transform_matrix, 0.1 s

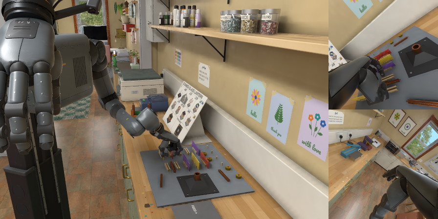R 479 -500 530, -1 0 -100, 50 -87 0, 96, tips 17 -13 122, 29 106 123, 6 107 125, -18 107 121. L 420 236 81, -3 1 -100, -67 -74 2, 7, tips 17 -30 107, 25 -63 109, 6 -44 75, -13 -40 66. Base. Camera 740 -762 660, -31 89 -32, 94 33 0
right matrix: 0.865 0.501 -0.010 0.479 0.501 -0.866 0.000 -0.500 -0.008 -0.005 -1.000 0.530; gripper: 0.096; thumb: 0.017 -0.013 0.122; index: 0.029 0.106 0.123; middle: 0.006 0.107 0.125; ring: -0.018 0.107 0.121
left matrix: 0.737 -0.675 -0.034 0.420 -0.675 -0.738 0.006 0.236 -0.029 0.019 -0.999 0.081; gripper: 0.007; thumb: 0.017 -0.030 0.107; index: 0.025 -0.063 0.109; middle: 0.006 -0.044 0.075; ring: -0.013 -0.040 0.066
base: 0.000 0.000 0.000

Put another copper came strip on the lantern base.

right matrix: 0.865 0.501 -0.010 0.479 0.501 -0.865 0.001 -0.500 -0.008 -0.005 -1.000 0.530
left matrix: 0.656 -0.754 -0.011 0.417 -0.754 -0.656 -0.001 0.181 -0.006 0.009 -1.000 0.058; ring: -0.013 -0.040 0.067
